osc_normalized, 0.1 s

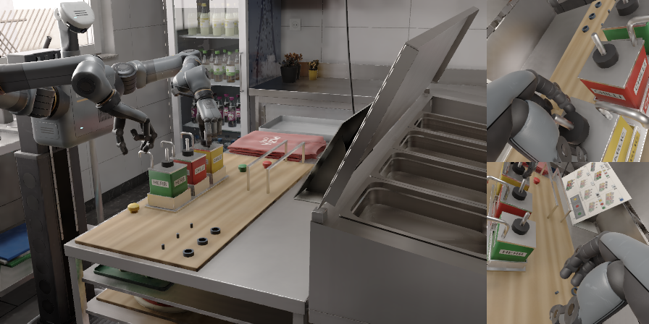R 526 -318 245, 0 0 -100, 59 81 1, 36, tips 17 21 124, 26 73 125, 6 73 125, -13 40 66. L 511 101 155, -3 1 -100, -79 62 3, 27, tips 17 -16 123, 26 -77 125, 6 -43 74, -13 -40 65. Base. Camera 1389 -1451 649, -41 86 -31, 90 43 -2

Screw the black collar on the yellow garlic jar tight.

[0.000, 0.000, 0.000, 0.000, 0.000, 0.000, 0.24, 0.000, 0.000, 0.000, 0.000, 0.000, 0.000, 0.000, 0.000, 0.000, 0.000, 0.000, 0.000, -0.006, 0.001, 0.000, 0.002, -0.007, 0.322, 0.43, 0.000, 0.000, 0.000, 0.000, 0.000, 0.000, 0.000, 0.000, 0.000, 0.000, 0.000, 0.000, 0.000, 0.000, 0.000]
